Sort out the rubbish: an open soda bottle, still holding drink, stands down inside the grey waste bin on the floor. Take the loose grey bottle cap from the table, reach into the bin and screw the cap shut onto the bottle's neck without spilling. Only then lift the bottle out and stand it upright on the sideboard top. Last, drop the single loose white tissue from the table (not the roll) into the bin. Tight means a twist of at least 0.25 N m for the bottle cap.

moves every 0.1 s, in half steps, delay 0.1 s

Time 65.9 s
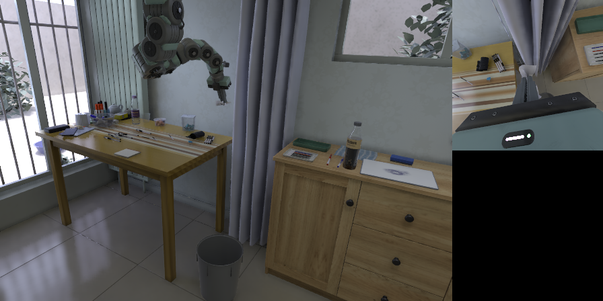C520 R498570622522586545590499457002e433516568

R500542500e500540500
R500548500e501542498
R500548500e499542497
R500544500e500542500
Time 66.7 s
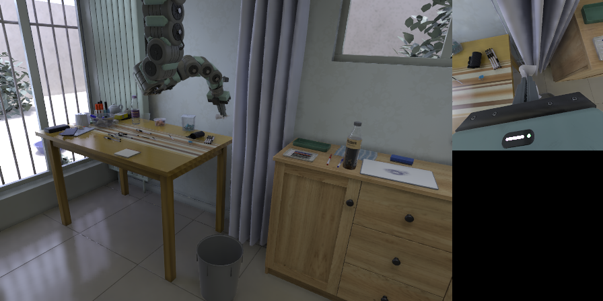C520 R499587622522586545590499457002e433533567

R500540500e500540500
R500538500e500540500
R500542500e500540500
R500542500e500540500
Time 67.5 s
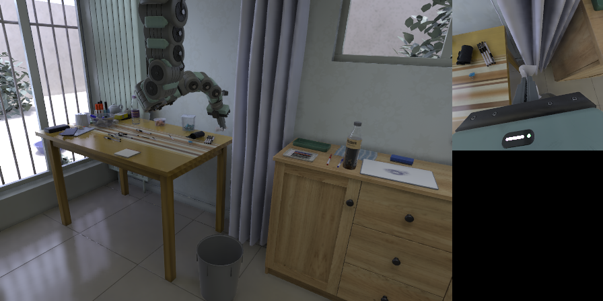C520 R498605622522586545590499457002e432550567

R500542500e500542500
R500540500e500542500
R500542500e500542500
R500542500e500542500
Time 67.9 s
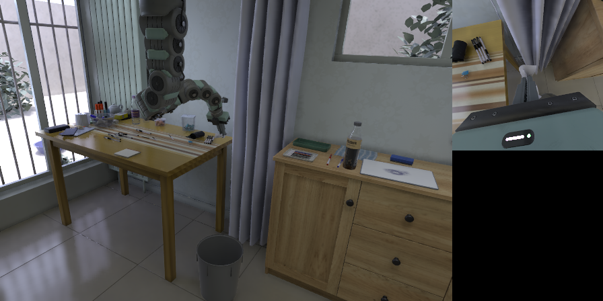C520 R499614622522586545590499457002e433560567

R500542500e500542500
R500544500e500542500
R500542500e500542500
R500540500e500542500
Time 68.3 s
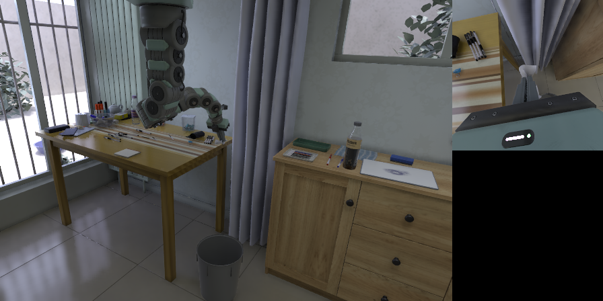C520 R498624622522587545590499457002e432569567

R500540500e500542500
R500542500e500542500
R500542500e500542500
R500542500e500542500
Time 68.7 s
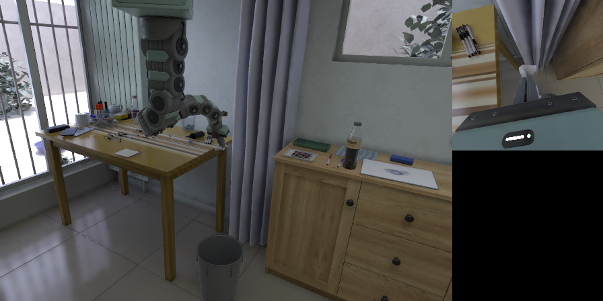C520 R498632622522586545590499457002e432577567

R500542500e500542500
R500542500e500542500
R500540500e500542500
R500536500e501540503
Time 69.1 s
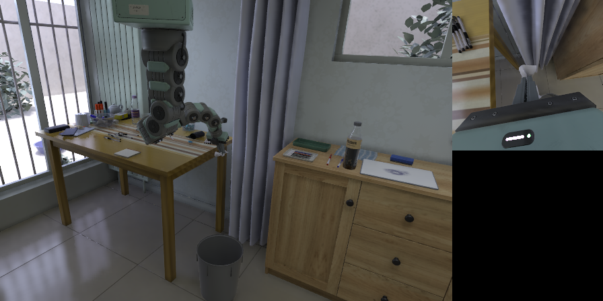C520 R498641622522586545590499457002e432586567

R500530500e501538504
R500522500e501528503
R500514500e502516501
R499508502
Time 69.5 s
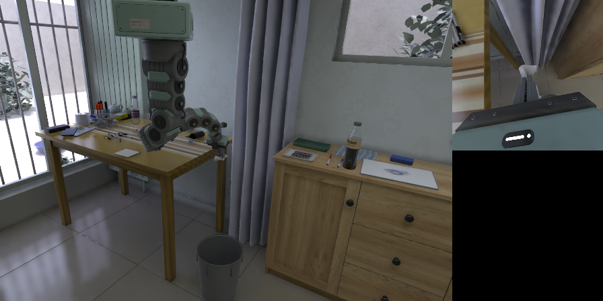C520 R499646622522586545590499457002e433594568

hold
hold
hold
R501514484
R500530466499498497500
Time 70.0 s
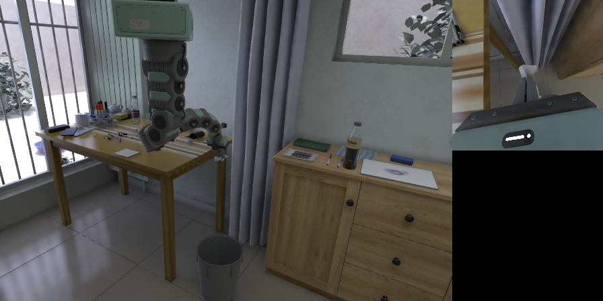C520 R499647622522586545590499457002e433594568

R501552446497498497500
R501566433497496497500
R502578425496496494500
R502584423496496494500
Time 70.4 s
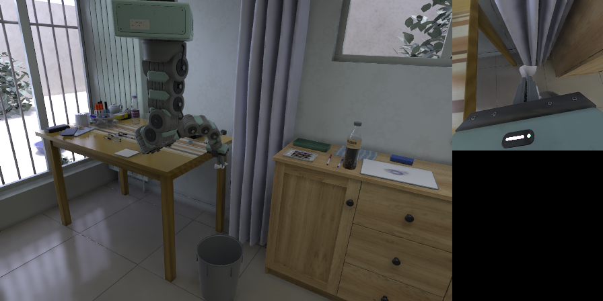C520 R499655614523587544591498458002e431599560

R501586427496496494500
R502588431496496494500e489546450
R505588434494496494500e492550453
R504592436494496494500e495552456
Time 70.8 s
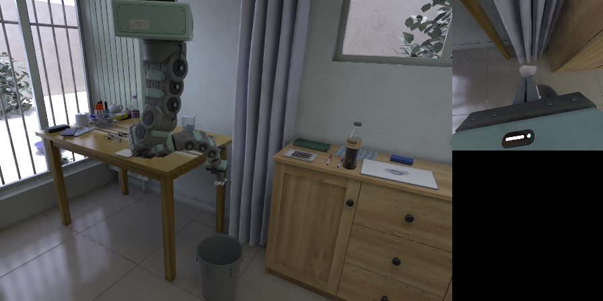C520 R499675597525587543592492461002e428608549

R504596444496494494500e497552459
R501600446496494494500e499556458
R502600450494496494500e502556456
R502600454494496494500
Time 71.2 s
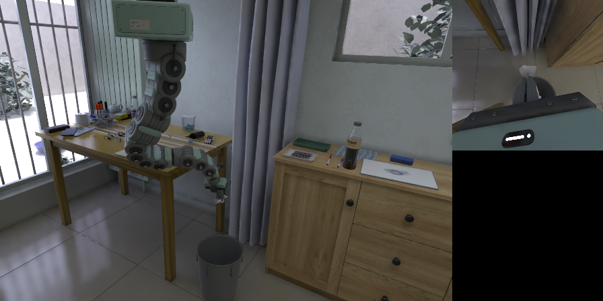C520 R500695585527587540593487466002e428620540

R500604460494494494500
R500606462494494494500
R502604467494494494500
R504604470492494493500
